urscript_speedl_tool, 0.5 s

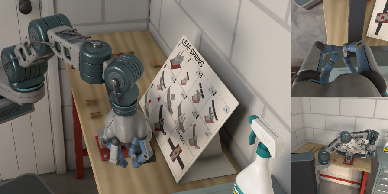R -13 766 847, 5 100 2, 88 -3 -47, 25, tips 0 -18 154, 26 0 157, 0 26 157, -16 0 152. Base. Camera 913, 3 56 83, 100 -5 0

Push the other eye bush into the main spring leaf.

speedl(in_tool([0.000, -0.001, 0.001, 0.00, 0.00, 0.00]), a=5)
rq_move(178)
set_thumb([0.000, -0.035, 0.006])
set_index([0.045, 0.000, 0.011])
set_middle([0.000, 0.045, 0.011])
set_ring([-0.040, 0.000, 0.010])
set_base([0.000, 0.000, 0.000])
